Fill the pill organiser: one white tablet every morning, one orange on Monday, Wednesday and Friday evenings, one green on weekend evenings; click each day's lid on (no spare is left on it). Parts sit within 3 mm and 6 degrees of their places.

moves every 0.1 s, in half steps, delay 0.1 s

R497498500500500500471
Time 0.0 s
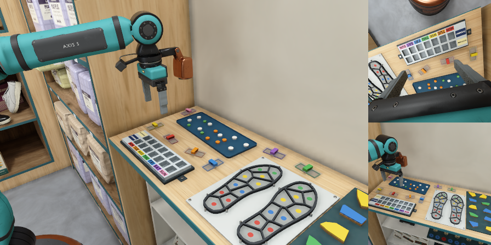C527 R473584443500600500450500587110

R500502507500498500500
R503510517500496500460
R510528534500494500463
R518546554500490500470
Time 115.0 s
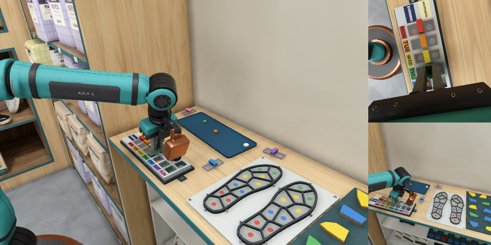C527 R469622443480594527580500559013

hold
R497502500
R497506500
R497508500
R497508500
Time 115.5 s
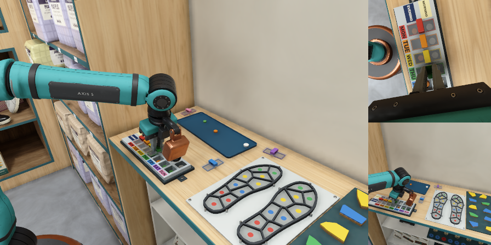C527 R469623443480594527580500559013

R497512500
R496516502
R496520502
R495526504
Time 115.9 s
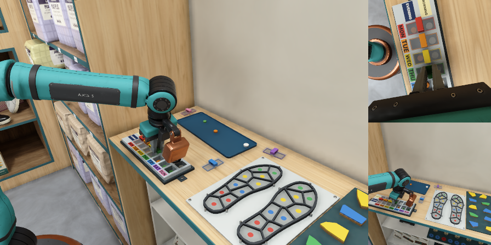C527 R469624443481594527581500559013

R495528504
R495524504
R496514502
R497502500
R497496500
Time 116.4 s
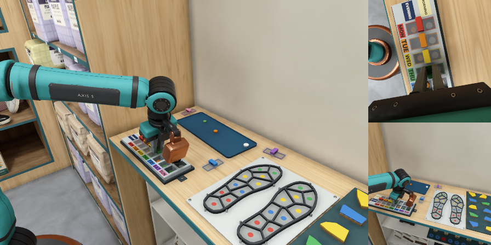C527 R469624443481594527581500559013

R498492499
R497490500
hold
hold
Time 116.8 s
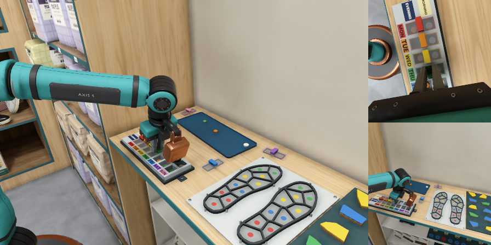C527 R469623443481595526580500559013

hold
hold
R498500499
R498504499
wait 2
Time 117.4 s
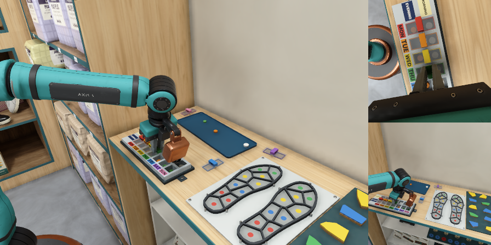C527 R469624443481594527581500559013

hold
R497498500500500500513
hold
hold
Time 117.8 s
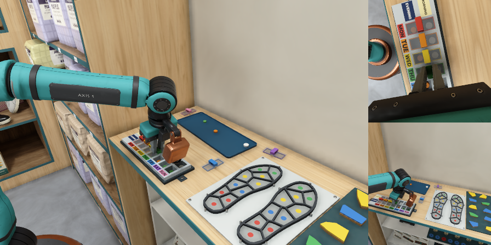C527 R469624443481594527581500559025

hold
R498496499
R504480498
R515462493497500498500
R547454482490500493500
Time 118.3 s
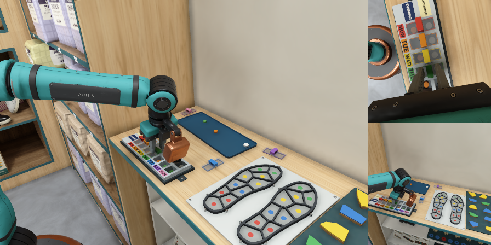C527 R470621443481595526581500559026

R583460468484500489500
R612478459480502486500
R623494454479502485500
R624510452479500485500
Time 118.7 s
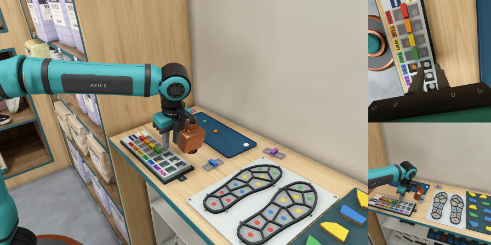C527 R487616436488598516581500559026

R623518454480500483500
R616524456481500485500
R604528460481500485500
R574528471485500490500
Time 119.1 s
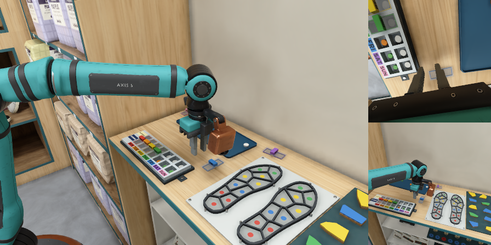C527 R508621428496600504581500559026

R546526483491500491500
R517516493
hold
R499500502498500499500
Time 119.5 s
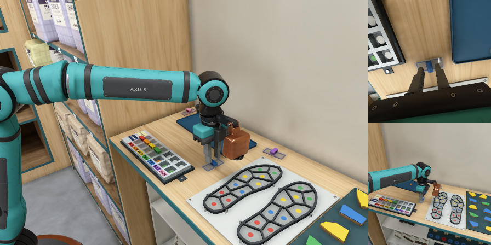C527 R515624425500600500581500559026

hold
hold
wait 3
R496496499
hold
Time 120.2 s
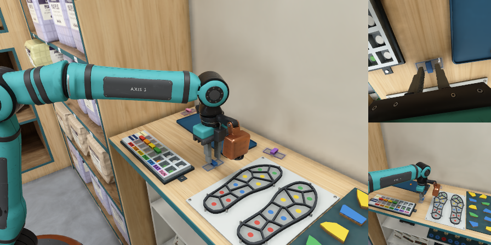C527 R515625426500600500581500559026

hold
hold
hold
R497506500
R497514500
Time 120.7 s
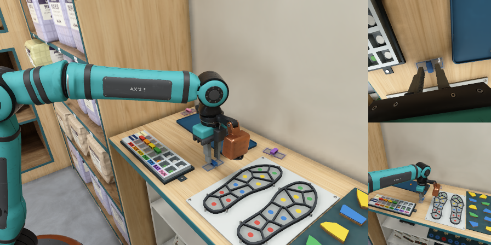C527 R514625426500600500581500559026

R497518500
R497516500
R497508500
R497504500
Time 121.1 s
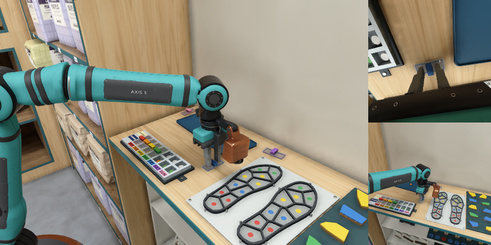C527 R514628426500600500581500559026

hold
R497498500500500500474
hold
hold
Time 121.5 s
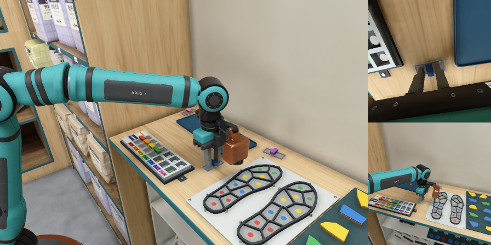C527 R514628425500600500581500559013

hold
R496486502
R492468501
R470450508
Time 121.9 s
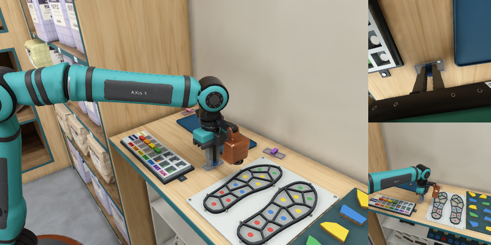C527 R514627426500600500581500559013

R434438515
R399442522
R376456528
R370476529
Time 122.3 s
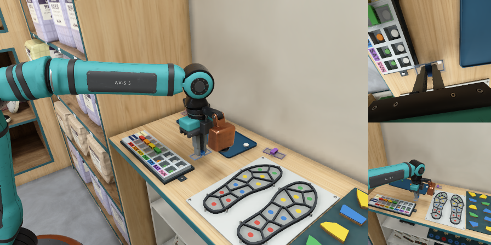C527 R499617429500600500581500559013

R369490530
R384502526
R404518523
R436530514
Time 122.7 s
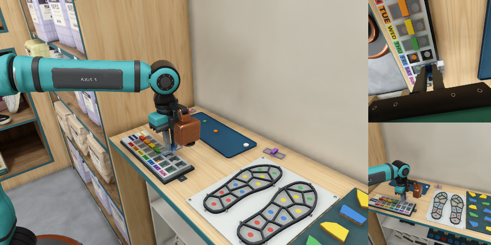C527 R479617434500600500581500559013

R467532509
R489522502
hold
hold
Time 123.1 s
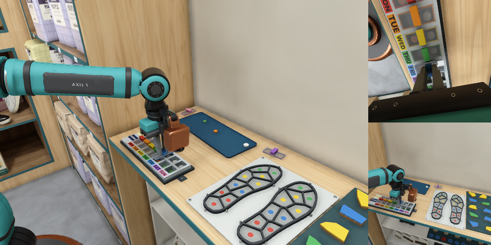C527 R475622435500600500581500559013

hold
R498502499
R498506499
R498510499
R498510499
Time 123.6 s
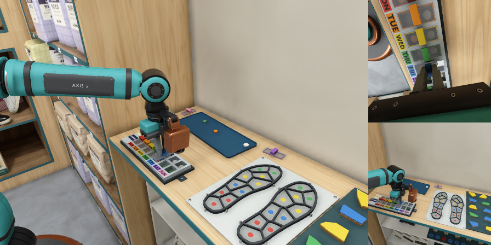C527 R475623435500600500581500559013

R498512499
R498516499
R497522500
R497528500
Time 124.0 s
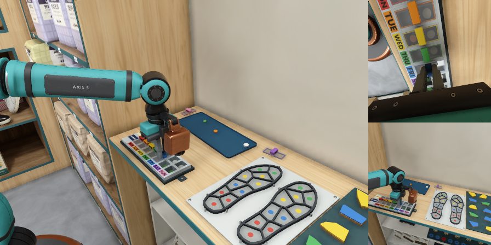C527 R475624434500600500581500559013

R497528500
R497526500
R497514500
R497504500
R497496500
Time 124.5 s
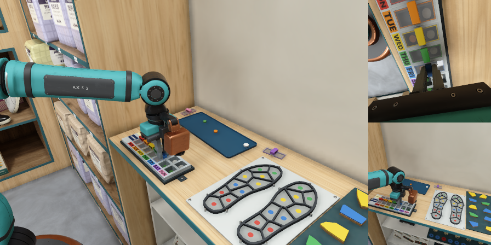C527 R475625435500600500581500559013

R497490500
hold
hold
hold
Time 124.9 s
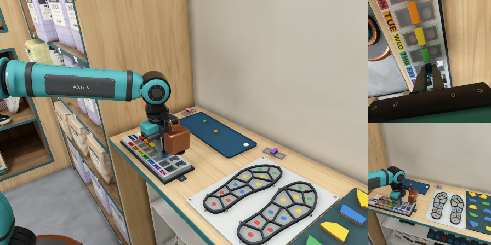C527 R475624435500600499581500559013

hold
R498500499
R497504500
R497504500
hold
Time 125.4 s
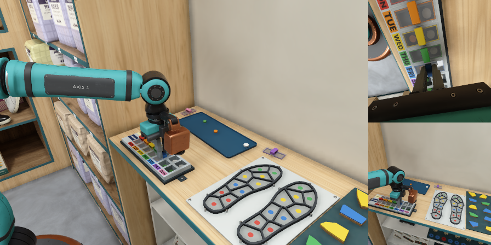C527 R475625435500600500581500559013

hold
R497498500500498500513
hold
hold
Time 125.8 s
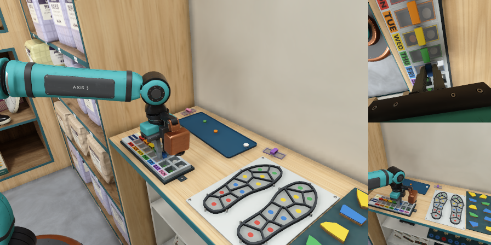C527 R475625435500600500580500559026

hold
R500496500500502500505
R504482501
R516468501502506501504
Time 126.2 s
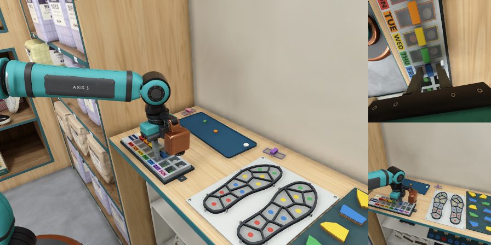C527 R475624435500600500581500559031

R547458503505524503500
R580458505511542505505
R607468507513554506500
R616480508515558506505
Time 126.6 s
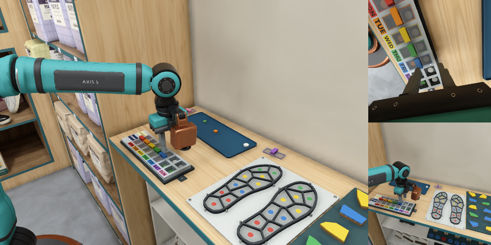C527 R487617436498600505591500541040

R621490509514558505500
R621496509515556503504
R622498510514554500500
R622502510516554499505
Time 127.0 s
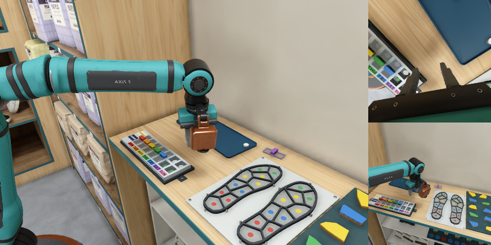C527 R509616437499599515600500507049

R622502510514554498500
R622504510514554498500
R622506510515554496500
R620508510515554493500
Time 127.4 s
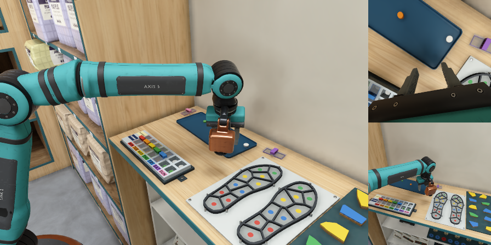C527 R532618439506597523596501473054

R620508510515554493500
R618510509513556492500
R611514509514554490500
R597516507512550489500
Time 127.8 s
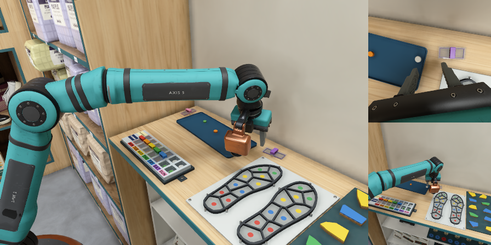C527 R554620440518595527582501442054

R567516505509536491500
R539516503503522495500
R516510501
hold
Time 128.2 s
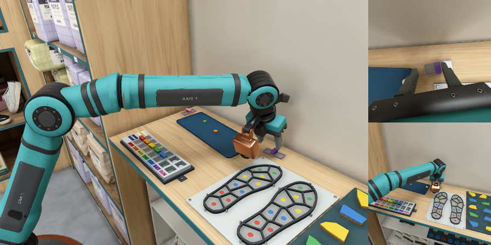C527 R563624441526593526570500429054

R499496502
hold
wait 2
R496504499
R496512499
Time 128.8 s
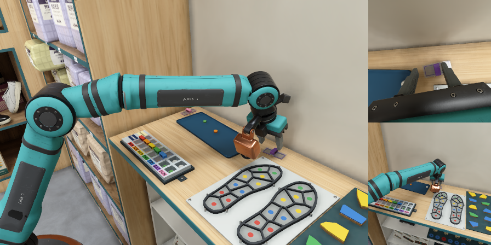C527 R564623441526593526571500429054

R496516499
R497514500
R497508500
R497502500500500500460
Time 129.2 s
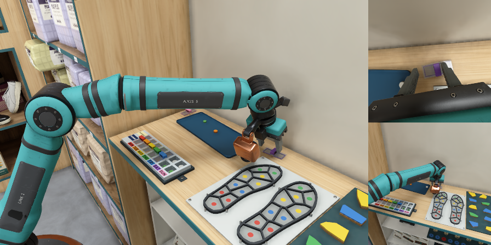C527 R563627441526593526571500429054

R497498500500500500460
R497498500500500500460
R499498502501500498480
hold
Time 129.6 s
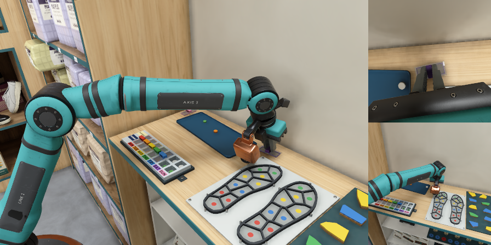C527 R563627441526593526571500429013

hold
R497494500
R491482499500498500500
R480464498500494500500
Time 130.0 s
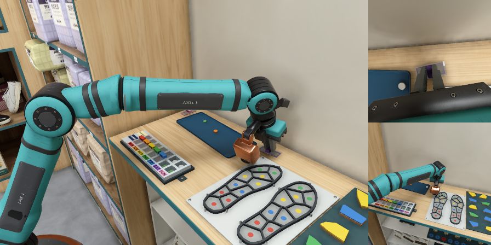C527 R563627441526593527571500429013

R447450492500476500500
R416446488498456499500
R388456483500442500500
R376466482500438500500
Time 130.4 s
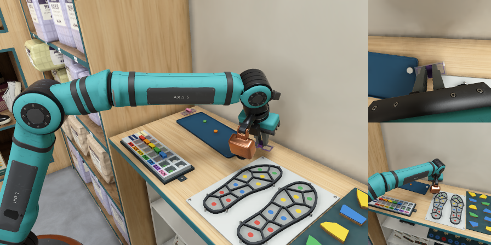C527 R551618439521593532584499446013

R372478484499440502500
R371484483499440502500
R371488483499442502500
R370490480500442500500
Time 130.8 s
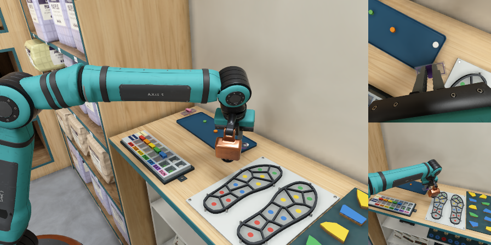C527 R528615436508593537598500481013

R371492483500442500500
R369494482499440502500
R369496482499440502500
R370498480499440502500
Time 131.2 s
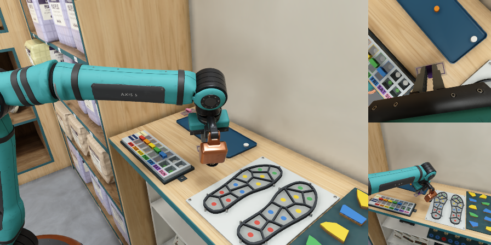C527 R506615432494593537598499517013

R373502482499440502500
R382506484499442502500
R402516487499450502500
R425524489500460500500
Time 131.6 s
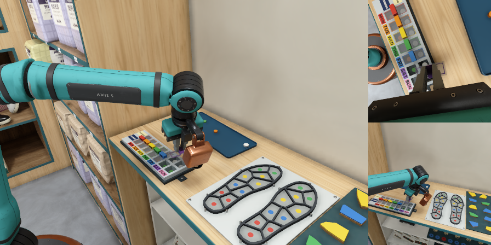C527 R485616429481593532586500551013

R456528493
R478522497500490500500
R493514500
hold
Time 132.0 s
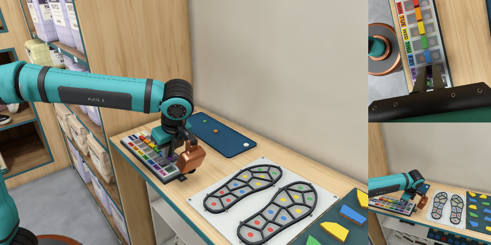C527 R479621428478593531581500559013

hold
hold
R499502502
R499506502
R499508502
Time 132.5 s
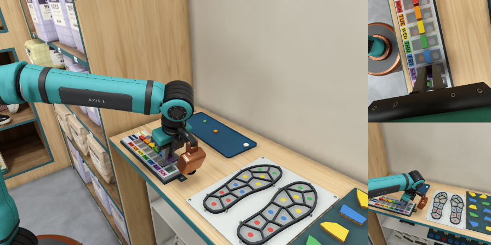C527 R479622429478593530581500559013

R497508500
R496512502
R496516502
R495520504
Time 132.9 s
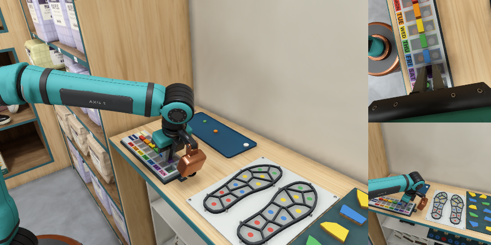C527 R479623429478593531581499559013

R495526504
R494526505
R495524504499500502500
R496514502
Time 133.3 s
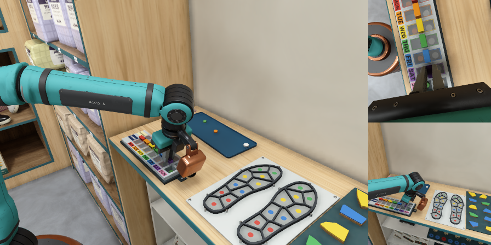C527 R479623429478593531581499559013

R497504500
R497496500
R497492500
R497490500
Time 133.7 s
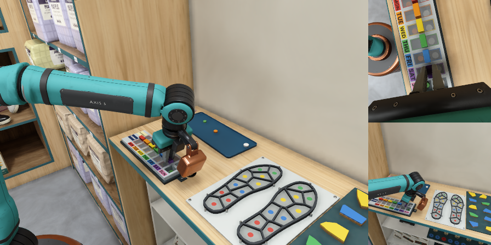C527 R479623429478593530581500559013

hold
hold
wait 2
R497500500
R496504502
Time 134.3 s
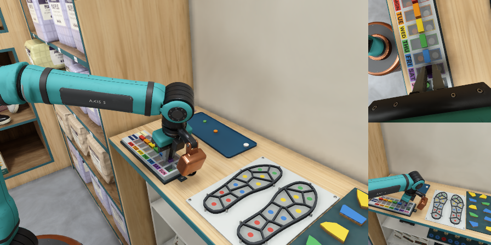C527 R479623429478593530581500559013

R497504500
hold
hold
R497498500500500500513
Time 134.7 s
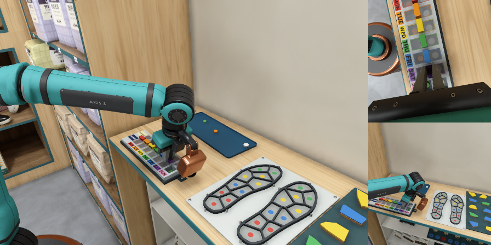C527 R479623429478593531581500559013

hold
hold
hold
R496494502
R499480509
